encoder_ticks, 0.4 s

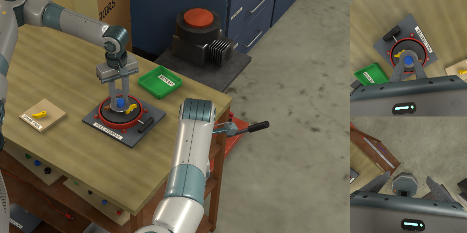R joints 107 13 -88 86 -74 97 -106, 602 12 262, 0 0 -100, 0 -100 0, 128. L joints -26 97 19 115 92 -81 -42, 439 544 78, 0 0 -100, -94 -35 0, 31. Torso joints 686. Base. Camera 435 -829 1382, 10 70 -71, 99 -13 1
3263,2194,1045,3024,1205,3147,843,128,1748,3150,2266,3355,3096,1129,1572,31,686,0,0,2048

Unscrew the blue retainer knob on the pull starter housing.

3262,2195,1045,3023,1205,3147,843,128,1751,3148,2265,3357,3096,1130,2253,20,686,0,0,2048
